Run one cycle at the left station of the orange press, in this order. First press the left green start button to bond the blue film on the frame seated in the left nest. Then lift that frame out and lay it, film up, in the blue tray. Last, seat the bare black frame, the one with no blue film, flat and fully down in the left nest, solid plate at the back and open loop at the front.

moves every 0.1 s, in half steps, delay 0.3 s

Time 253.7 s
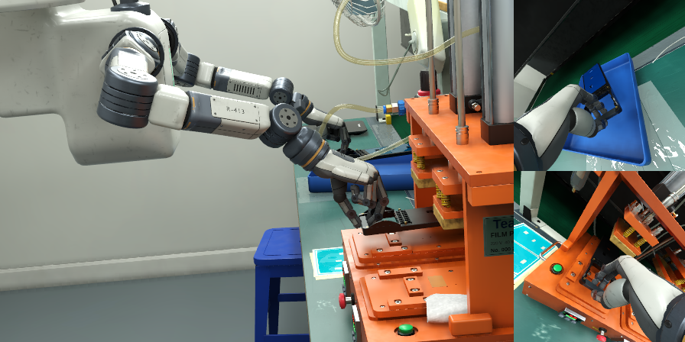C514 R531614599514599500599486500006t515536624i524558625m505557625r490543556l478541551e442548572 L536634795512599503402513482007t515464625i524443626m506442625r490457556l478458551e442568794

hold
L500522498498498502500
L500544498
L500554500499498504500
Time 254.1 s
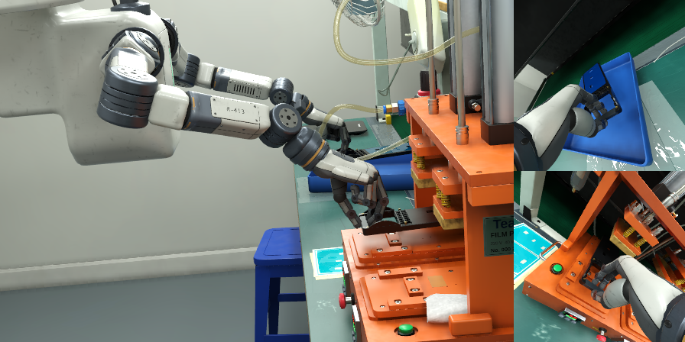C514 R531614599513599499599487500006t515536624i524557625m505557625r490543556l478541551e442548572 L536634795512599503402513482007t515464625i524443626m506442625r490457556l478458551e442569794

L500550502499498506500
L502540500499500506500
L502532500499500506500
L500522500499500504500t503479492
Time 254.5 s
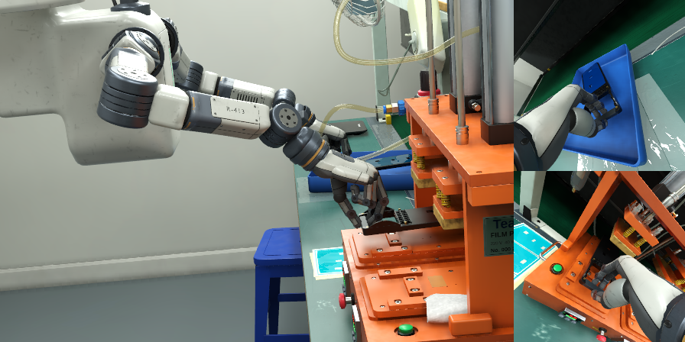C514 R531614599514599500599486500006t515536624i524557625m505557625r490543556l478541551e442548572 L536643795509600502402509480007t515464625i524443626m506442625r490457556l478458551e444574791

L500516500499500504500t502484494i498509496m500508496
L500508500t501494498i499503499m500503499
Lt500501500i500499500m500499500
Lt500503500i500497500m500496500
